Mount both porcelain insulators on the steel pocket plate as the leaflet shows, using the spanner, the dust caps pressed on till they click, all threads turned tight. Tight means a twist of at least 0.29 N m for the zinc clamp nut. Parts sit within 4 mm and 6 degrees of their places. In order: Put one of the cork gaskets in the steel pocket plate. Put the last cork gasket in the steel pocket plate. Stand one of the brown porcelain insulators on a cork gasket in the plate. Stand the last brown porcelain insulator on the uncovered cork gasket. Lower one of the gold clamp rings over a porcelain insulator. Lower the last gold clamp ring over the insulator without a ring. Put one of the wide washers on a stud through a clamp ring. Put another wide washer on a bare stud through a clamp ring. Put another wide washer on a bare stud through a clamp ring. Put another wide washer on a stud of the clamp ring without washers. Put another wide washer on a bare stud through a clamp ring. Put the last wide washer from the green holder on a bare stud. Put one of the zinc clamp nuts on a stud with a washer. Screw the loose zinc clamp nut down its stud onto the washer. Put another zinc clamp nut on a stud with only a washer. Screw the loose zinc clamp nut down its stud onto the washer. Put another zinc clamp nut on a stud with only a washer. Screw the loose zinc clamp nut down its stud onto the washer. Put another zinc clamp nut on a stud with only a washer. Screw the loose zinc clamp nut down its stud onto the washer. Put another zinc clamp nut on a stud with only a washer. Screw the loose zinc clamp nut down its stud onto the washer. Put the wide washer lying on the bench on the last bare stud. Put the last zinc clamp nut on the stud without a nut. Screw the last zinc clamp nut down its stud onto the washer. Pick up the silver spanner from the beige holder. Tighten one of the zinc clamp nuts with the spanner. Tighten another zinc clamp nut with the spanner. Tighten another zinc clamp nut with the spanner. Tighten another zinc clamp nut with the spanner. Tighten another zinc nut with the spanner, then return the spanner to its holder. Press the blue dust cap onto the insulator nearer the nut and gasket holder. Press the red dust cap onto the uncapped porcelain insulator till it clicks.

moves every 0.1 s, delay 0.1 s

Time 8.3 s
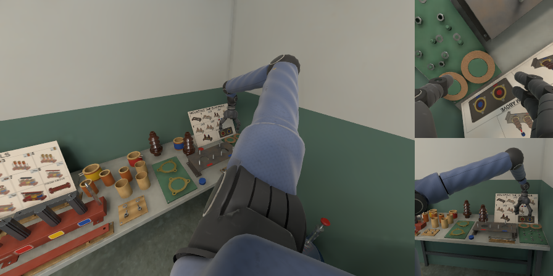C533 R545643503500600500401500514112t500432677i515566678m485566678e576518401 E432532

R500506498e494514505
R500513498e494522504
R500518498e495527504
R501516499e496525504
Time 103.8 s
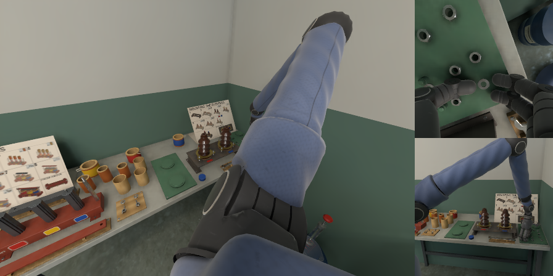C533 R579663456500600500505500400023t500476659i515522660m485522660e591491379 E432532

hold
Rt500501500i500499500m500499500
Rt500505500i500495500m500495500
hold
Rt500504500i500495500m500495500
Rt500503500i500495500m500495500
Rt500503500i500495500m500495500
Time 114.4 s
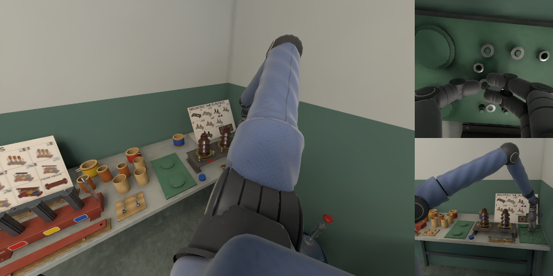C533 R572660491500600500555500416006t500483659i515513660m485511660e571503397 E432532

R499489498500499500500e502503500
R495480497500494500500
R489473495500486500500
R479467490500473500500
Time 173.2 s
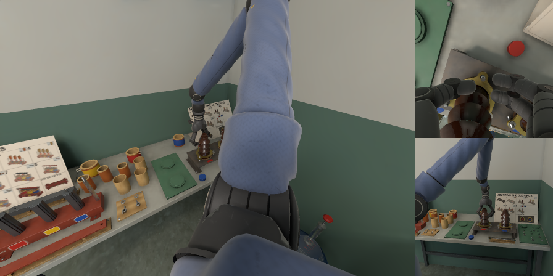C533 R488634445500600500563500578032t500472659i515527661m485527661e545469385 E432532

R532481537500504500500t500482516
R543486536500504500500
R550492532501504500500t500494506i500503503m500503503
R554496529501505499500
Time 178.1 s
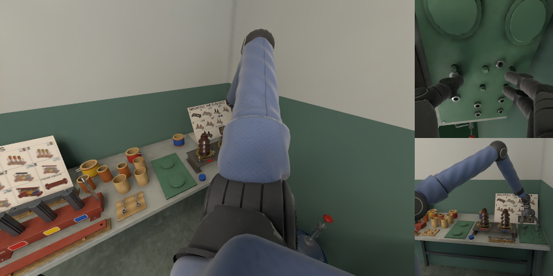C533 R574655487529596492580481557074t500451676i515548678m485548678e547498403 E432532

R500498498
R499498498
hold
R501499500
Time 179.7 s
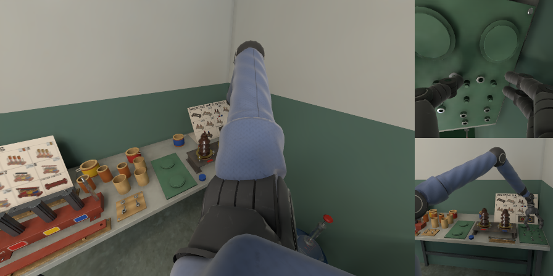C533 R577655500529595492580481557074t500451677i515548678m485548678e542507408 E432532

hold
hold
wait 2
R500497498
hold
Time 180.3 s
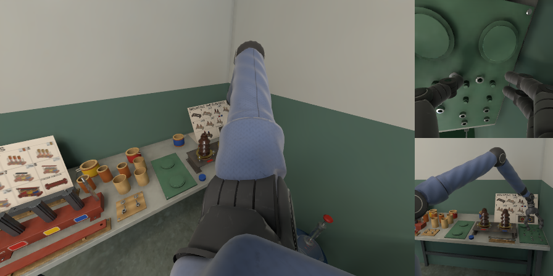C533 R577655499529595492580480557074t500451677i515548678m485548678e542507408 E432532

hold
hold
R500494498t500506493i500493492m500493492
R500490498500503501500t500511488i500488484m500488484
R498489497501515502500t500512484i500488484m500488484
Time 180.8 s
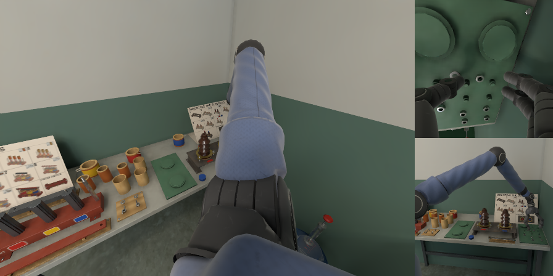C533 R577652499528596491583481553055t500460668i515537667m485537667e542505407 E432532

R496492495502528504500t500510488i500490490m500490490
R495495496502537504500t500506494i500490496m500490496
R496496496502541504500t500504498i500490499m500491499
R495497494503541504500t500503500i500494500e523519501
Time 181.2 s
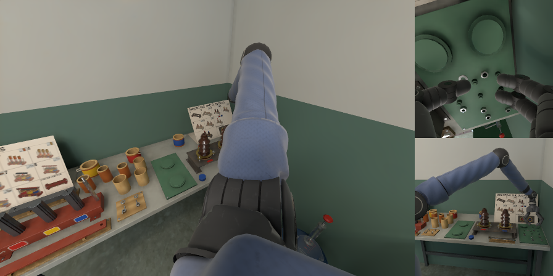C533 R574651498516597484599485506036t500468659i515527660m485527660e552510407 E432532

R495497493504540504500t500503500i500496500m500496500e519508498
R495496493504540502500t500505500e515503496
R495496493504539501500t500504499i500498499m500499499e515501495
R495498494505539501500t500502500i500499500m500499500e517498493
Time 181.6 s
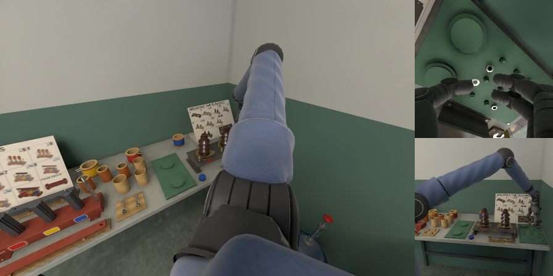C533 R571651495502599485580490441027t500473658i515523660m485523660e561507403 E432532

R495499494505539501500t500501499i500498499m500497499e515496493
R496498494505539500500t500506498i500494498m500494498e513495493
R496497494504538499500t500502500i500498500m500499500e515499493
R496498494504539498500t500501501i500502501m500502501e521505493
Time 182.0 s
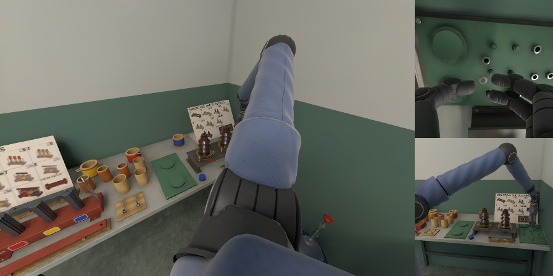C533 R568651494496600493532495405021t500477657i515520659m485520659e568502398 E432532

R496498495504541498500e524509493
R496498496504543497500
R497498495502544497500i500501500
R497498495501543498500
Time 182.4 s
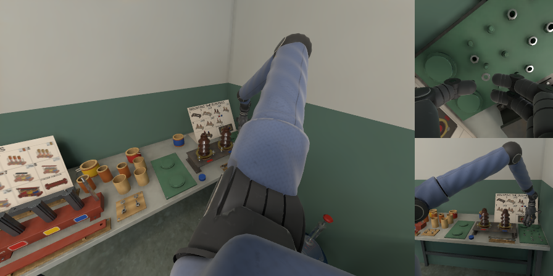C533 R566650492499600500466500406024t500476658i515523660m485522660e579503393 E432532

R499498497500534499500
R502498499500523499500
R502499499500512500500
R501499499499504500500
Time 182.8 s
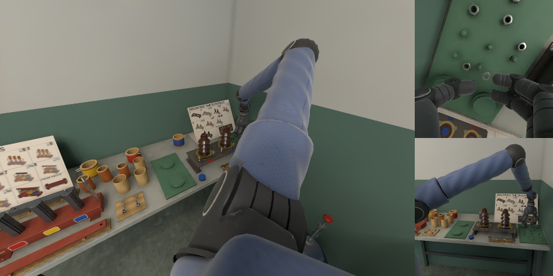C533 R567650492499600501439500420024t500476658i515523660m485522660e583507392 E432532

hold
hold
Rt500497500i500502500m500503500
R500500499501499500500t500490501i500510500m500510500
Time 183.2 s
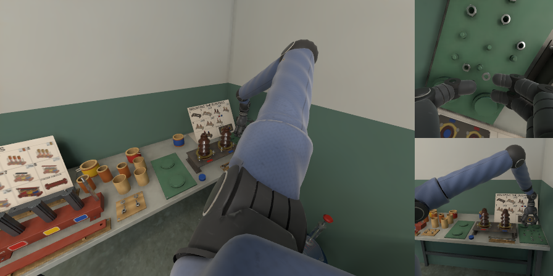C533 R567650492500600500439500420025t500476658i515523660m485523660e583507393 E432532

R500503499
R500504499500498500500t500493500
R500504500
R500503500500498500500
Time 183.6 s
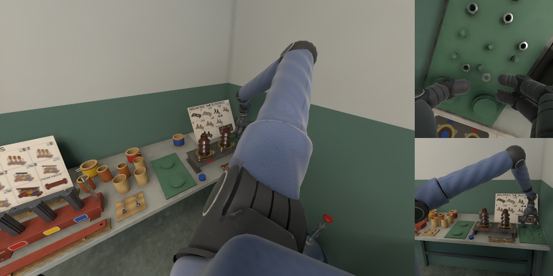C533 R567653493500600500442500419044t500466659i515532660m485532660e582508394 E432532

R500503500500498500500
R500503500500498500500
R500504500501498500500
R500504500501498500500
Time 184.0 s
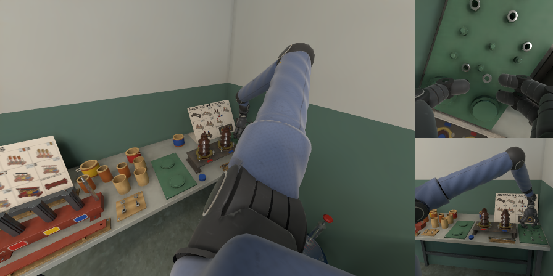C533 R567655493500600500444500417044t500465659i515532660m485532660e582509394 E432532

R500503500500498500500
R500503500
R500504499500499500500
R500504499
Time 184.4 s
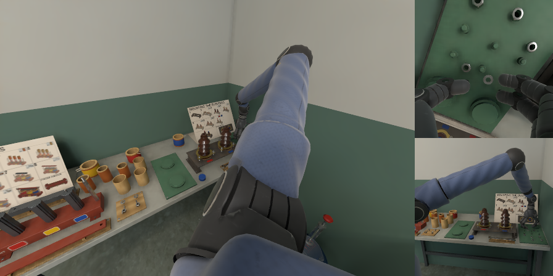C533 R567657493500600500446500416044t500465659i515532660m485532660e581511395 E432532

R500504499
R500504499
R500504499
R500503499501499500500
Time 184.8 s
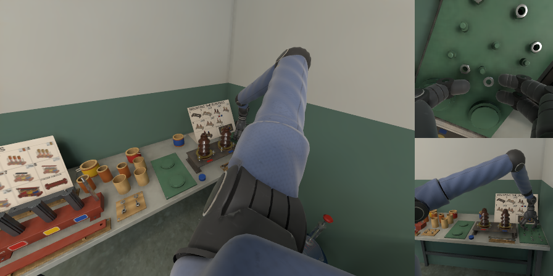C533 R566660494500600500446500416044t500465659i515532660m485532660e581513396 E432532

R500503499
R500503499
R500504499
R500504498
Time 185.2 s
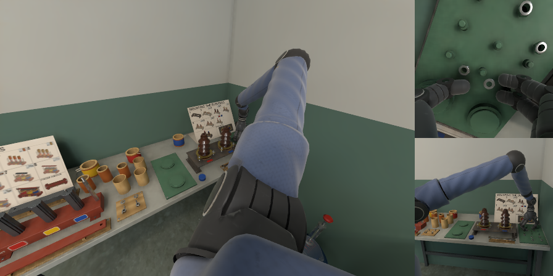C533 R566663494500600501447500415044t500465659i515532660m485532660e581514397 E432532

R500504498
R500498499
Rm500501501
hold
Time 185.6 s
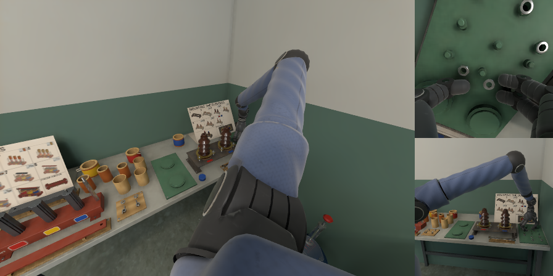C533 R566663494500600500447500415044t500465659i515532660m485532660e581514397 E432532

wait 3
Rt500507500i500495500m500495500
hold
Rm500495500
Rt500503500i500495500m500495500
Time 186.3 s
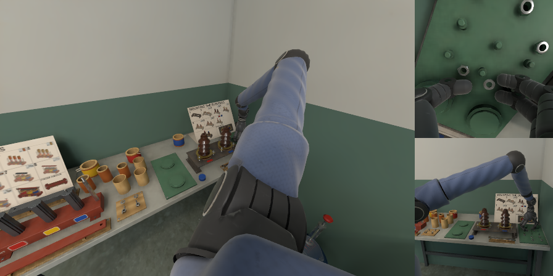C533 R566663494500600501447500415033t500472659i515528660m485528660e581514397 E432532

R501498498t500502500m500495500
Rt500502500i500496500m500495500
Rt500503500i500496500m500495500
Rt500503500i500496500m500495500
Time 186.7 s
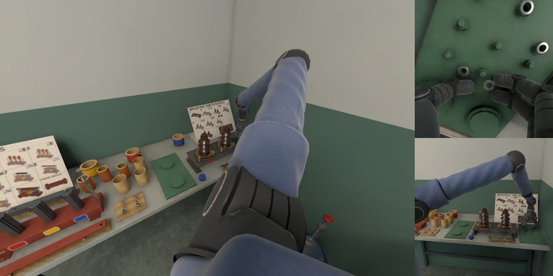C533 R566663494500600501447500415027t500474659i515524660m485523660e581514397 E432532

Rt500504500i500496500m500495500
Rt500504500i500496500m500495500
Rt500504500i500496500m500495500
Rt500504500i500496501m500495500
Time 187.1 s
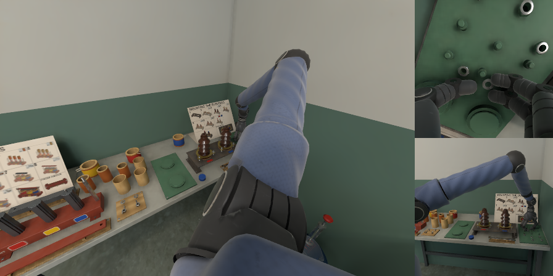C533 R566663494500600501447500415016t500479659i515518660m485516660e581514397 E432532

Rt500504500i500496501m500495500
Rt500504500i500495500m500495500
Rt500504500i500495500m500495500
R500499499t500504500i500495500m500495500
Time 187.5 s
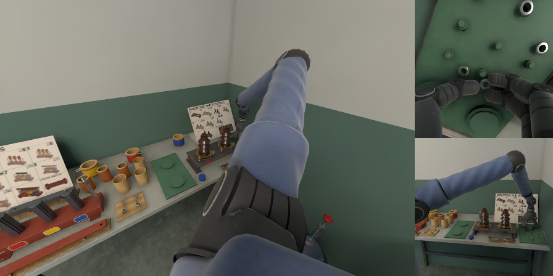C533 R566662494500600501447500415007t500483659i515514660m485511660e581514397 E432532

Rt500500499i500499499m500500499
Rt500502498i500498498m500499499
R500500499t500503497i500497498
R500500499t500504498m500499500
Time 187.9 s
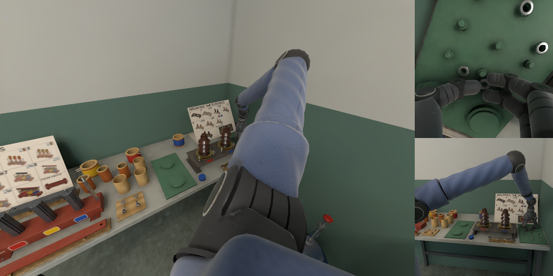C533 R566663494500600501447500415005t500483659i515514660m485509660e581514397 E432532

hold
R500500499
hold
R500501499
hold
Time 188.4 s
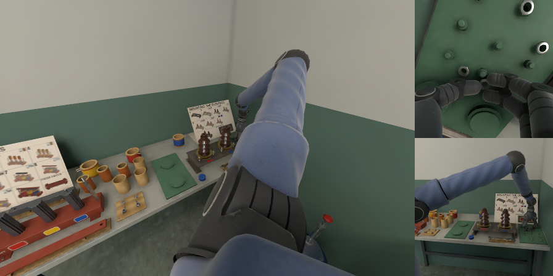C533 R567663494500600500447500415005t500484659i515514660m485509660e581514397 E432532

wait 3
R500495499
R499490498
R496477493500502500500
R493464486500505500500i500495498
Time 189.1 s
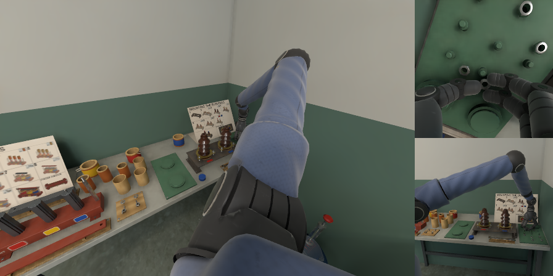C533 R566660493500600500446500416005t500484659i515514661m485509660e581510395 E432532

R488454478500508500500
R484449471499511501500
R483447469499512501500
R482447469499512500500
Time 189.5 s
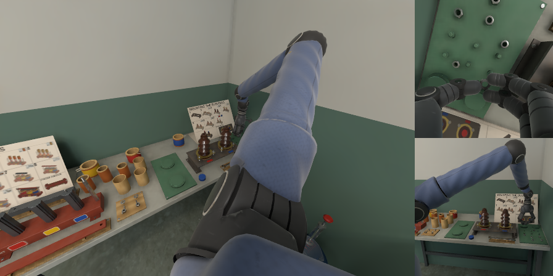C533 R560640483500600501435501424005t500484659i515514661m485509660e587495384 E432532

R481447469499512500500
R481447468498513501500
R481449467498513501500
R478451466498512501500
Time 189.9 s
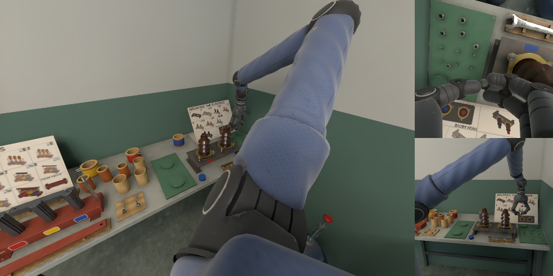C533 R551614468500600501420501440005t500484659i515514661m485509660e592482371 E432532

R470461462498513500500
R463474458498514500500
R458487455498513501500
R455495455498512501500
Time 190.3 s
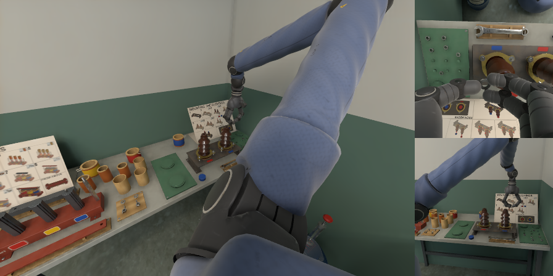C533 R536602450500600501410500457005t500484659i515514661m485509660e597477362 E432532

R455499455498512500500
R453500454499513500500
R453499454499512501500
R454499454498512501500
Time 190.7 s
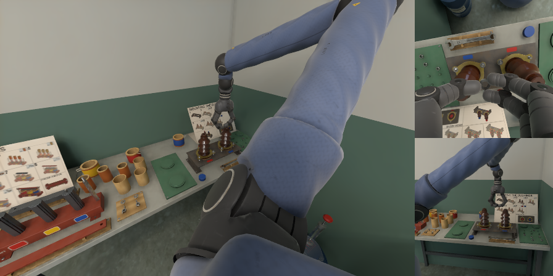C533 R519602433500600501404501472005t500484659i515514661m485509660e598479363 E432532

R454502455498513501500
R454508460498513501500
R457525472499514500500t500502499i500494497e481521534
R463542487499514500500e477529541
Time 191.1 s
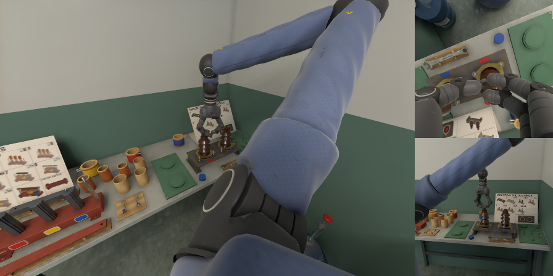C532 R497607415500600501400500494005t500484659i515514661m485509660e592485373 E432532

R470552500499513501500
R478552507499512501500
R485540506500509501500
R490525503501506501500
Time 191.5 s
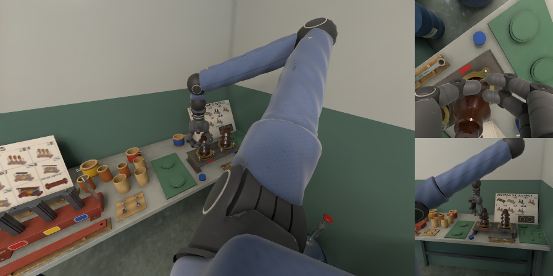C533 R487629415500600499401500512005t500484659i515513661m485508660e584499388 E432532

R495511500
hold
hold
hold
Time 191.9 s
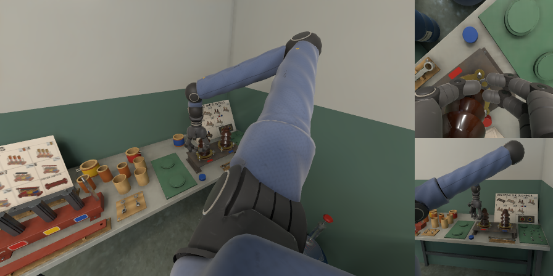C533 R485632416500600500401500514005t500484659i515513661m485508660e583502391 E432532

hold
R501501499
R502503499
R503503498
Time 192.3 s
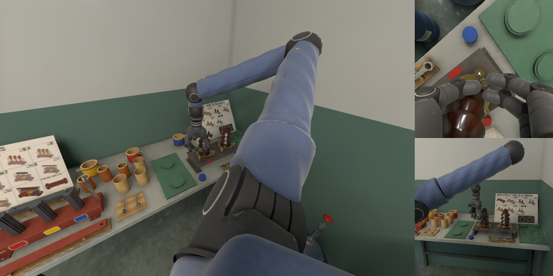C533 R486633416500600500401500514005t500484659i515513661m485508660e583502391 E432532

R503503498
R503504498
R502504499
R502503499
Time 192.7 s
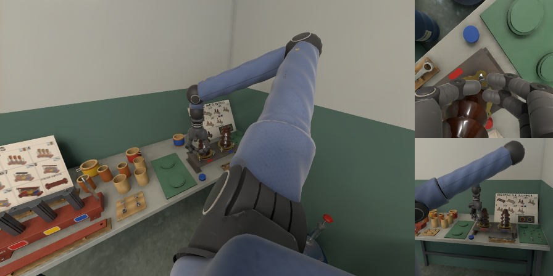C533 R487635416500600500401500514005t500484659i515513661m485508660e583503391 E432532

R502503498
R503504498
R503504498
R502504499
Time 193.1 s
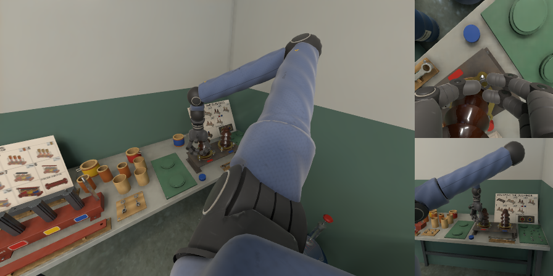C533 R488637416500600500401500514005t500484659i515513661m485508660e583503391 E432532

R501504499
R501504499
R501504498
R501504498
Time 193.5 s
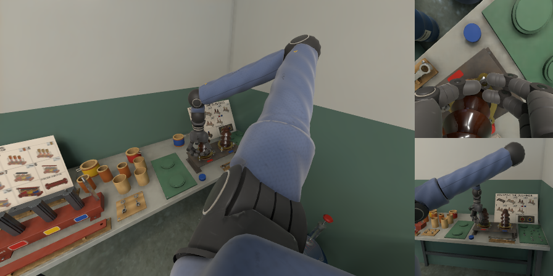C533 R488640416500600500401500514005t500484659i515513661m485508660e583504392 E432532

R501504499
R500504499
R500503498
R501503498
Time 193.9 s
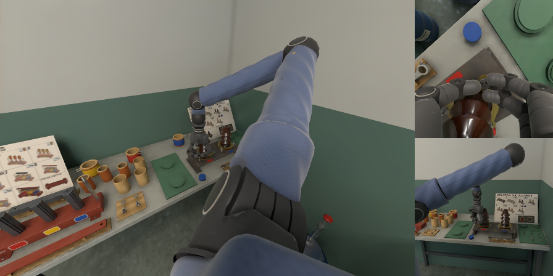C533 R488642416500600500401500514005t500483659i515513661m485508660e583506393 E432532

R501502499i500495497m500501501
hold
hold
Ri500496497
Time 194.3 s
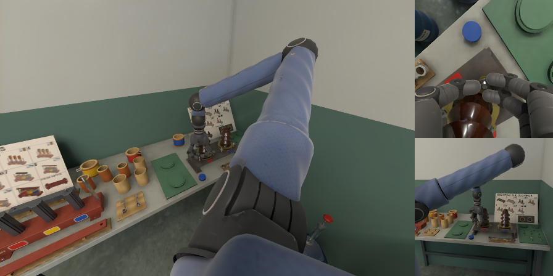C533 R488643416500600500401500514005t500483659i515513661m485508660e583506393 E432532

Rt500501499i500498499
Rt500499500i500501500m500501500
Rt500498500i500502500m500502500
Rt500496500i500504500m500504500
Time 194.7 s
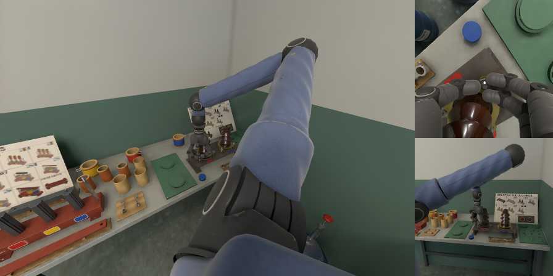C533 R488643416500600500401500514006t500483659i515514661m485509660e583506393 E432532

Rt500495500i500505500m500506500
Rt500493500i500508500m500512500
Rt500496500i500506500
hold
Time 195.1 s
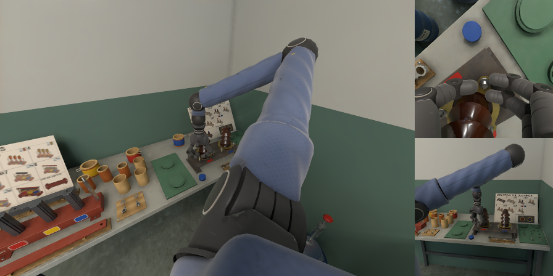C533 R488643416500600500401500514020t500477659i515520660m485518660e583506393 E432532

hold
hold
hold
R500498498
R500494498
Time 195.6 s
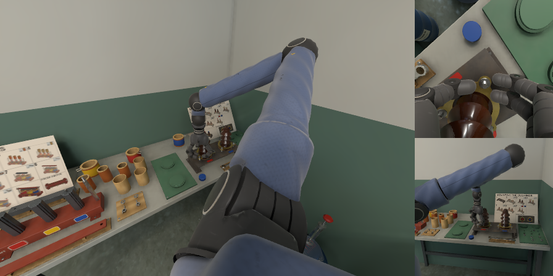C533 R488643416500600500401500514024t500476659i515523661m485522660e583506393 E432532

R501489498
R510478490500496500500
R521465481500489500500
R535461482500483500500
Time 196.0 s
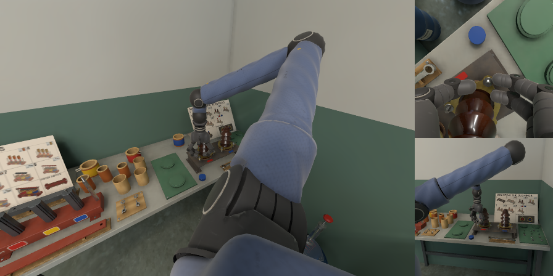C533 R495632411500600500400500503024t500476659i515523661m485522660e587498386 E432532

R548464489500479500500
R555477506499478500500
R557490523499480500500
R557497532500481500500
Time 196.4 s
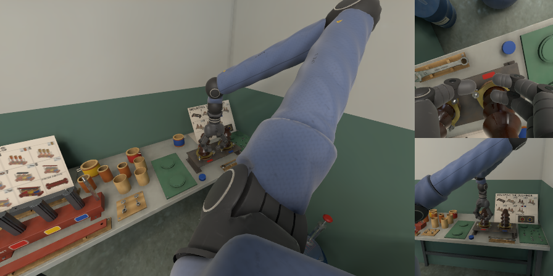C532 R516624415499600500403499474024t500476659i515523661m485522660e599484367 E432532

R558499533500481500500
R558498533501480499500
R557497533501480499500
R556501532501481499500
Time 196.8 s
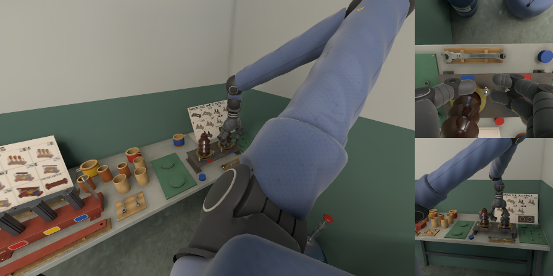C533 R541625430499600499416499446024t500476659i515523661m485522660e603479358 E432532

R556507532501481499500
R553518531501480500500
R550528530502480500500
R548534528502480499500
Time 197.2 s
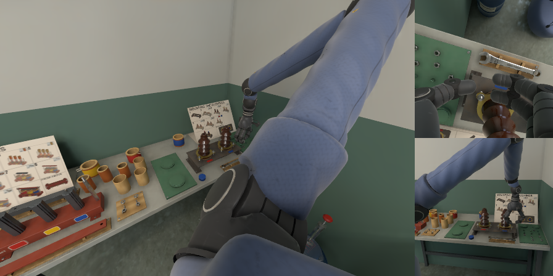C533 R565633445499600499436498423024t500476659i515523661m485522660e602481360 E432532

R545536527502481499500
R544537526502481499500
R543536525501481499500
R534529520501486499500
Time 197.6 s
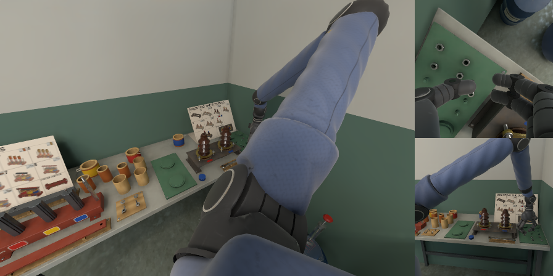C533 R587651458499600498463498407024t500476659i515523661m485522660e599490371 E432532

R523520513502490499500
R512509506502494499500
hold
hold
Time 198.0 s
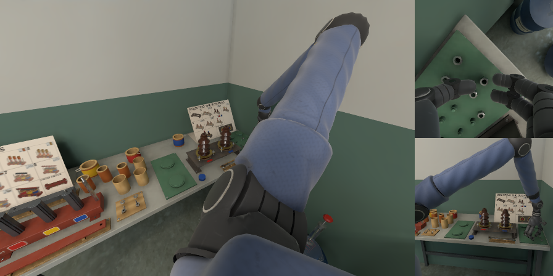C533 R592655461500600499470499405024t500476659i515523661m485522660e598493374 E432532

R498499499
hold
hold
R499499500
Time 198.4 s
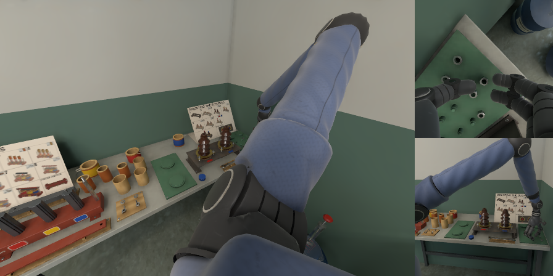C533 R592655461500600500470500405024t500476659i515523661m485522660e598493374 E432532

R498500500
hold
hold
hold
R499499499500499500500
